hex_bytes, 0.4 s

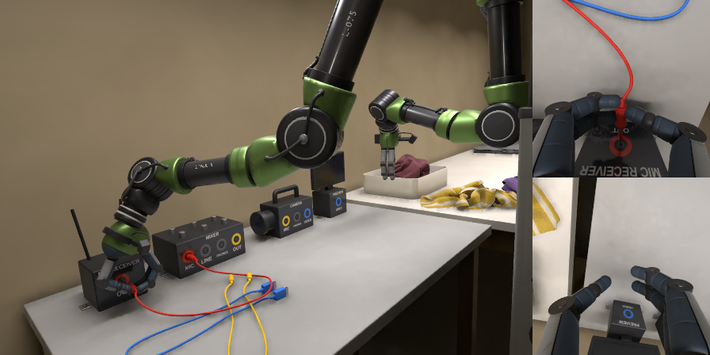R 392 232 1193, 0 100 0, -46 0 -89, 27, tips 0 -23 146, 12 21 146, -12 21 146. L -295 344 693, 1 100 -1, -76 0 -65, 5, tips 0 12 126, 12 -9 129, -12 -11 130. Base. Camera 385, -1 18 98, 100 7 0

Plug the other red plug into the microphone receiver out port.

800800800800800800C868008008008008008008008008006CB8147EA7F87EE7FFFFF8008008008008008008008008007FF801803
